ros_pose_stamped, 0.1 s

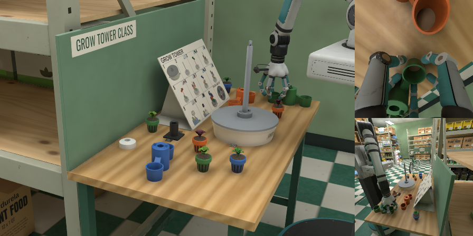R 481 -244 37, 0 1 -100, 1 -100 -1, 63, tips 0 -39 147, 37 -12 146, 23 32 146, -23 32 146, -38 -12 146. Base. Camera -341 1500 655, 58 -73 -37, -78 -62 2
pose: {position: {x: 0.4808, y: -0.2435, z: 0.0370}, orientation: {x: -1.000, y: -0.005, z: -0.002, w: 0.003}}
gripper: {position: 0.0629}
thumb: {thumb_x: 0.0000, thumb_y: -0.0394, thumb_z: 0.1466}
index: {index_x: 0.0375, index_y: -0.0124, index_z: 0.1464}
middle: {middle_x: 0.0230, middle_y: 0.0318, middle_z: 0.1462}
ring: {ring_x: -0.0234, ring_y: 0.0321, ring_z: 0.1465}
little: {little_x: -0.0378, little_y: -0.0123, little_z: 0.1465}
base: {forward: 0.0000, left: 0.0000, turn_left: 0.000}

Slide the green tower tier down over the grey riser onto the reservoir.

pose: {position: {x: 0.4806, y: -0.2440, z: 0.0367}, orientation: {x: -1.000, y: -0.005, z: -0.002, w: 0.003}}
gripper: {position: 0.0590}
thumb: {thumb_x: 0.0000, thumb_y: -0.0364, thumb_z: 0.1466}
index: {index_x: 0.0345, index_y: -0.0114, index_z: 0.1464}
middle: {middle_x: 0.0210, middle_y: 0.0298, middle_z: 0.1462}
ring: {ring_x: -0.0215, ring_y: 0.0292, ring_z: 0.1465}
little: {little_x: -0.0348, little_y: -0.0113, little_z: 0.1465}
